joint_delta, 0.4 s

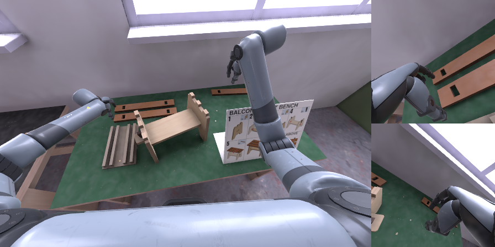R joints 36 25 -5 107 21 -102 21, 629 -250 1100, 1 0 -100, 100 0 1, 16, tips 16 24 124, 25 69 125, 6 44 75, -13 40 67. L joints 34 64 -49 83 44 -46 50, 661 421 869, -1 -1 -100, -97 -23 1, 57, tips 17 4 123, 28 -96 125, 6 -44 75, -13 -40 66. Torso joints 697. Base. Camera 124 -3 1443, 59 -3 -81, -6 -100 0

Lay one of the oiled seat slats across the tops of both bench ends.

R500500500499500500500501t500500500i500501500m500500500r500500500 L495488499473494521498500t500500500i500501500m500500500r500500500 B500500500
